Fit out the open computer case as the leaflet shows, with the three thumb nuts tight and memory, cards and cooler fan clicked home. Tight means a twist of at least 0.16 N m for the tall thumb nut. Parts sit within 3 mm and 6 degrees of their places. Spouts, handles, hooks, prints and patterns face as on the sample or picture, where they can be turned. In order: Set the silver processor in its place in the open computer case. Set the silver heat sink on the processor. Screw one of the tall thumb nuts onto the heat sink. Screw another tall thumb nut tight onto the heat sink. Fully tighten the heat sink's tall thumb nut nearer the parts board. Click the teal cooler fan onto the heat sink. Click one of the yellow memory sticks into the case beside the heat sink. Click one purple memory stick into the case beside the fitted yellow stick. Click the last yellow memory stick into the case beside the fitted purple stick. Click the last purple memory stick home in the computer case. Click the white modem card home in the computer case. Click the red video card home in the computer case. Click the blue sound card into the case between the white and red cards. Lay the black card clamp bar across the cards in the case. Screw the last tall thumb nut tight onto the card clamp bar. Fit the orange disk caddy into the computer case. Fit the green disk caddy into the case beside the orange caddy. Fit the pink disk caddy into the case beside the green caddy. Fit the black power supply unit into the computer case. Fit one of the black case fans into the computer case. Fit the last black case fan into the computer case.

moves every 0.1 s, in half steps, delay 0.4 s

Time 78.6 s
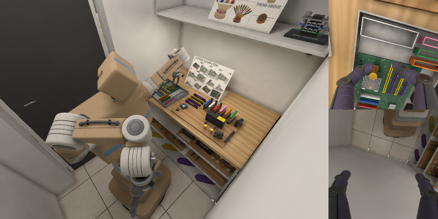C544 R481642293500600500554500584126t500426646i500574647e430583315 L525709543500600501451501413035t500526646i500474647e528614493

L527498433500472500500
L523500444500476500500e484460472
L524500442498474499500e433416519
L525496439498474499500e416416543
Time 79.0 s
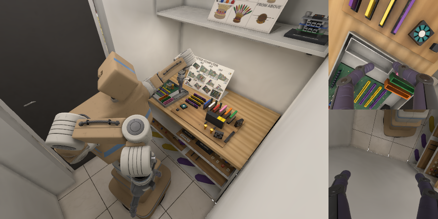C544 R481642293500600500554500584126t500426646i500574647e430582315 L533710522500600500480500402035t500526646i500474647e534609476

L526494437500474500500e437448535
L527496433502470501500e468476515
L537500415502464501500e484488505
L542500404500460500500e494500506
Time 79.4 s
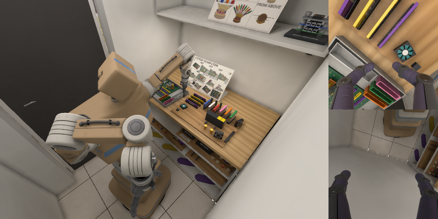C544 R481642294500600500554500584126t500426646i500574647e430582315 L539710509500600499499499400035t500526646i500474647e523595477

L542500398500456500500e503508511
L539500401500456500500e513518512
L541498400500456500500e524528510
L544498398500456500500e535536502
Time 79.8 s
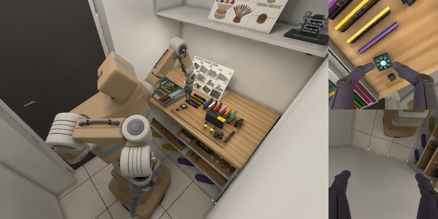C544 R482642293500600500555500584126t500426646i500574647e430583315 L548711491500600500525500403036t500526646i500474647e518591480

L544500398500458500500e542540492
L544500396499456498500e548546481
L544498398499456498500e549546471
L541500400498458499500e548548458
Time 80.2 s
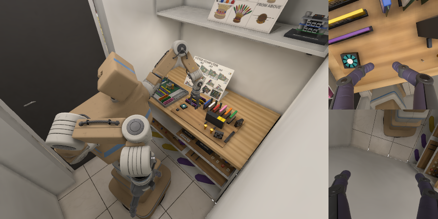C544 R481642293500600500554500584126t500426646i500574647e430582315 L557711470499600501555501416036t500526646i500474647e522597481

L539508401498460499500e548550446
L533514414499464498500e539542441
L523518438499474498500e528532450
L511518466498486499500
